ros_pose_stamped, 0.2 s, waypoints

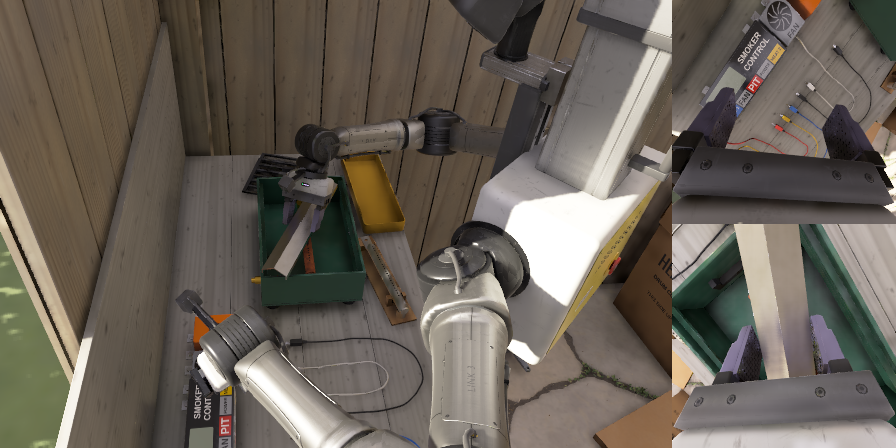R 471 110 156, -19 42 -88, 91 41 0, 54. L 240 483 249, 40 -23 -89, -20 -97 16, 94. Base. Camera -161 768 965, 47 -58 -66, -74 -67 6
right_pose: {position: {x: 0.4713, y: 0.1100, z: 0.1563}, orientation: {x: -0.528, y: -0.815, z: -0.129, w: 0.203}}
right_gripper: {position: 0.0535}
left_pose: {position: {x: 0.2400, y: 0.4832, z: 0.2490}, orientation: {x: 0.968, y: -0.081, z: 0.215, w: 0.100}}
left_gripper: {position: 0.0940}
base: {forward: 0.0000, left: 0.0000, turn_left: 0.000}

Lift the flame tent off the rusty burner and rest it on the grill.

right_pose: {position: {x: 0.4654, y: 0.1227, z: 0.1564}, orientation: {x: -0.590, y: -0.771, z: -0.145, w: 0.192}}
right_gripper: {position: 0.0435}
left_pose: {position: {x: 0.2400, y: 0.4833, z: 0.2490}, orientation: {x: 0.968, y: -0.081, z: 0.215, w: 0.100}}
